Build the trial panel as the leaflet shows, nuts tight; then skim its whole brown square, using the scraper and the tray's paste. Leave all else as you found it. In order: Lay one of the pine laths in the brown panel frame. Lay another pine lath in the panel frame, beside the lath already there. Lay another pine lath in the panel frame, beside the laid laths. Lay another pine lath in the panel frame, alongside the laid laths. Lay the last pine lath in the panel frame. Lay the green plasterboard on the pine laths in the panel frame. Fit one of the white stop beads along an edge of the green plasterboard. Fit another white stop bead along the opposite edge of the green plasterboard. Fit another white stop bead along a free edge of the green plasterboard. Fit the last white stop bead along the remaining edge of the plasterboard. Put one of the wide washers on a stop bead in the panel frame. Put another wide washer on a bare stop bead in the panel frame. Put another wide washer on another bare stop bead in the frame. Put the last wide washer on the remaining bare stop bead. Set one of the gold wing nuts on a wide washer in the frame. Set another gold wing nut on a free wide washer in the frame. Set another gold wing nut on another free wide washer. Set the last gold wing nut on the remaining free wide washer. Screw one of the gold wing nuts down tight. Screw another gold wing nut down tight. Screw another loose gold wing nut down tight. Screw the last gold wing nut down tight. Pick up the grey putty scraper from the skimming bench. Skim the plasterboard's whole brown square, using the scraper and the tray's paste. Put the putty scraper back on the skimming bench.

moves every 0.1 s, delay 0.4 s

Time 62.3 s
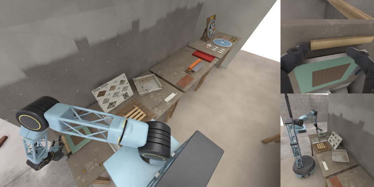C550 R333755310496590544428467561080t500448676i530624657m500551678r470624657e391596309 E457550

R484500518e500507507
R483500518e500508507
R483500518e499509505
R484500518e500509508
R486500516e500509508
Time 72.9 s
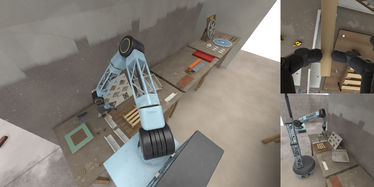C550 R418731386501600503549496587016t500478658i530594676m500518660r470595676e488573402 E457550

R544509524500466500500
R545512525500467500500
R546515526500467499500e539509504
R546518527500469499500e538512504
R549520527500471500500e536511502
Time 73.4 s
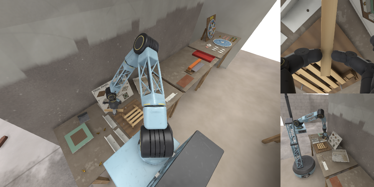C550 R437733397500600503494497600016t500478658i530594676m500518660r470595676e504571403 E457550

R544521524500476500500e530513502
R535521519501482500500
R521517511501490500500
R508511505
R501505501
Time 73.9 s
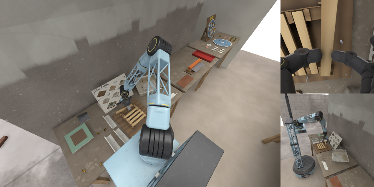C550 R462743411498600502442497581016t500478658i530594676m500518660r470595676e524575405 E457550

R499501500500500499500
hold
hold
R500506499500499501500
R500513498499498501500
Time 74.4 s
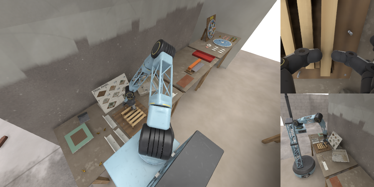C550 R469749415498600502432497573016t500478658i530594676m500518660r470595676e530581406 E457550

R500515498
R499513499
R500507500500500501500
hold
hold
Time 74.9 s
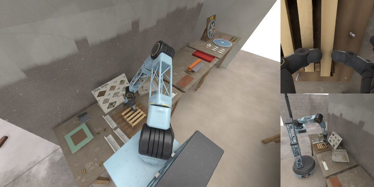C550 R469752414497600501431497572016t500478658i530594676m500518660r470595676e530583407 E457550

hold
Rt500504498m500493497
R500501500t500500501m500499500
Rt500499500m500501500
R500500500
Rt500498500m500502500
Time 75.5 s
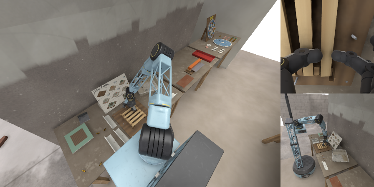C550 R469755415497600501431497572016t500479658i530594676m500518661r470595676e530585408 E457550

Rt500498500i500502499m500502500r500502499
Rt500494501i500504498m500506500r500504498
Rt500493501i500514493r500515492
Rt500493500i500522488m500503499r500520488
R500497499t500495501i500520488m500500499r500520488
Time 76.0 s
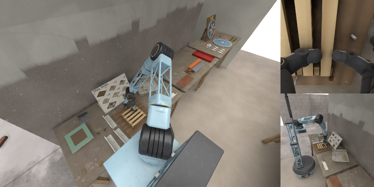C550 R469754415497600501431497572018t500478657i530594676m500519661r470595676e530585408 E457550

R498483498t500493501i500515489m500502499r500515490
R493468496t500492501i500509493m500506500r500510493e502475491
R478463486t500492501i500507495m500510500r500505495e491472491
R462471474t500491505m500511504r500503497e476479495
R450484468t500490510i500501499m500512509r500504497e462491500
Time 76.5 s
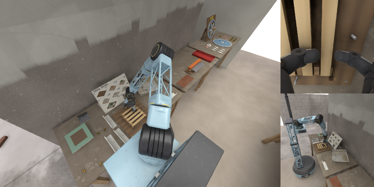C550 R469754414497600501431497572028t500472657i530614666m500524660r470613666e530585407 E457550

R447494466499500499500t500489514i500502498m500512513e456501503
R446499464t500489514m500508513e453507504
R446500464t500489509m500510509r500502498e453510503
R445500464500500500500t500489504m500511505e452510501
R446499464t500489501m500512502e450510498
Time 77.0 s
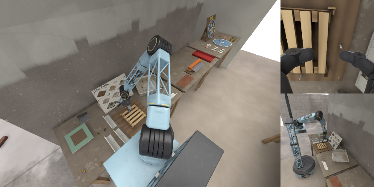C550 R453740404497600501431497572056t500459664i530622659m500538666r470622659e517574405 E457550

R446499464t500489500m500512501e450510496
R447500464t500489500m500512501e452512495
R446500464499500499500t500489500m500512500e451513493
R446499465t500488500m500512500e452513491
R446500464t500488500m500512500e453514489
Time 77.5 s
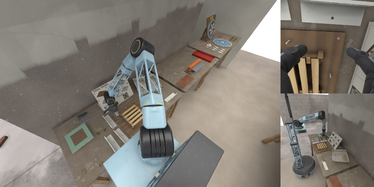C550 R427739387498600501431498572086t500444676i530622659m500553678r470625657e496578405 E457550

R447500464t500487500m500512500e454513487
R446499464t500489500m500512500e453514484
R446499465t500487499m500511499e454514482
R446500465500500500500t500487499m500511499e456514481
R447500464t500491500m500508500e456516479
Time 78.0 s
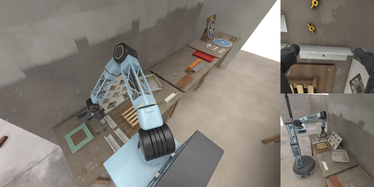C550 R399739368499600500431500572120t500427676i530622659m500571679r470625656e471584401 E457550

R447500465
R449501465t500498500
R456504471
R466507477
R481507488
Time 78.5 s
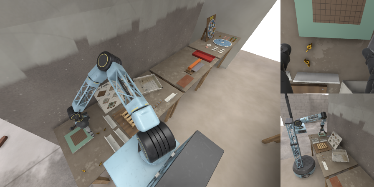C550 R368739348500600500431500572152t500408676i530623659m500590678r470625656e442595389 E457550

R494507496
hold
hold
hold
hold
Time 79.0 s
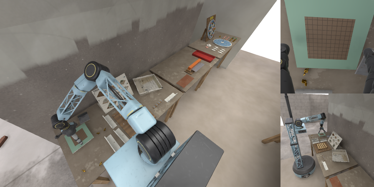C550 R351742336500600500431500572152t500407676i530623659m500590678r470625656e430601381 E457550

Rt500499500m500502499r500499501
Rt500491495i500502498m500509495r500498501
R500500500t500482488i500502497m500519489r500496503
Rt500476482i500500498m500524484r500497501
Rt500479484i500501498m500520487r500496502
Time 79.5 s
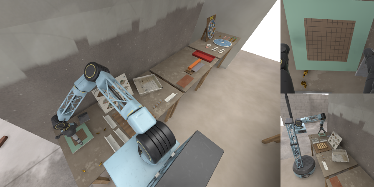C550 R351743336499600500431500572152t500407676i530623659m500590678r470625657e430602381 E457550

Rm500513491
Rt500493494i500502497
Ri500502497m500502498
Ri500504496
Rt500500499i500504495
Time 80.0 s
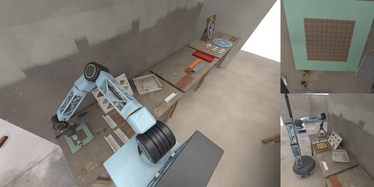C550 R351743336499600500431499572152t500384660i530619662m500615663r470620660e430602381 E457550

Ri500505495
Ri500505495
Ri500505495
R500507501i500505495
R499517501500500499500i500505494
R499526501i500505495
R500530501i500506494
R500527501i500505495
